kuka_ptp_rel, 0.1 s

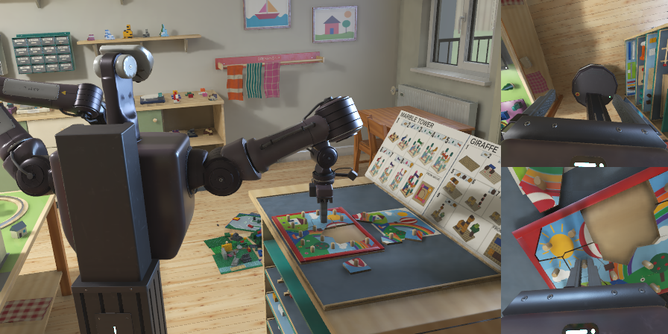R joints 3 114 -19 108 -67 17 19, 360 -500 40, 0 0 -100, -100 3 0, 11. L joints 162 43 -117 141 -65 51 -172, 283 138 205, 0 0 -100, 0 -100 0, 110. Torso joints 584. Base. Camera -983 -361 667, 95 6 -32, 5 -100 -4

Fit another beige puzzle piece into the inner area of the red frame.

R: PTP_REL {A1 -0.41, A2 -0.14, A3 0.35, A4 -0.17, A5 -0.01, A6 -0.09, A7 -0.01}
R: GRIP(0.0)
